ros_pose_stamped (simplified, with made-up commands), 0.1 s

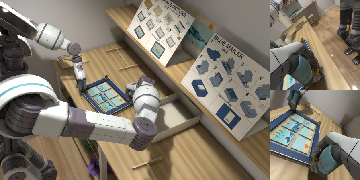R 664 112 53, -1 -1 -100, 4 100 -1, 14, tips 20 41 153, 34 74 154, 9 75 154. L 427 377 54, 1 -1 -100, -1 100 -1, 13, tips 24 -41 153, 34 -75 154, 9 -75 153. Base. Camera -25 -972 1342, 40 61 -68, 86 -51 5
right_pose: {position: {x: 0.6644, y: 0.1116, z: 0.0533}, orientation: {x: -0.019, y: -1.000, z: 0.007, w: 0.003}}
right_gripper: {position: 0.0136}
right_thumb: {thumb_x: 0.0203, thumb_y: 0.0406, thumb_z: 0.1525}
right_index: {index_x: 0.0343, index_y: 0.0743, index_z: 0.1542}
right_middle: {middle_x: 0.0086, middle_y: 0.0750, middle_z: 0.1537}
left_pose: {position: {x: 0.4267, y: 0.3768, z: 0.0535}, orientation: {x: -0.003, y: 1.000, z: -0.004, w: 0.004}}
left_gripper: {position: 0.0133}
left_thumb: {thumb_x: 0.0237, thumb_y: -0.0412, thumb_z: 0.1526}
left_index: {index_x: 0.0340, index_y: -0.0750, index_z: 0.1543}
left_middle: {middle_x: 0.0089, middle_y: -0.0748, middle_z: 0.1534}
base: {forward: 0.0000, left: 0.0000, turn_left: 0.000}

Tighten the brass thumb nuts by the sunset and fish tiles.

right_pose: {position: {x: 0.6633, y: 0.1111, z: 0.0533}, orientation: {x: -0.158, y: -0.987, z: 0.004, w: -0.001}}
right_gripper: {position: 0.0000}
right_thumb: {thumb_x: 0.0243, thumb_y: 0.0646, thumb_z: 0.1445}
right_index: {index_x: 0.0313, index_y: 0.0623, index_z: 0.1502}
right_middle: {middle_x: 0.0086, middle_y: 0.0640, middle_z: 0.1497}
left_pose: {position: {x: 0.4275, y: 0.3765, z: 0.0535}, orientation: {x: 0.150, y: 0.989, z: -0.003, w: -0.001}}
left_gripper: {position: 0.0003}
left_thumb: {thumb_x: 0.0237, thumb_y: -0.0682, thumb_z: 0.1426}
left_index: {index_x: 0.0310, index_y: -0.0615, index_z: 0.1493}
left_middle: {middle_x: 0.0086, middle_y: -0.0640, middle_z: 0.1486}
base: {forward: 0.0001, left: -0.0002, turn_left: 0.000}
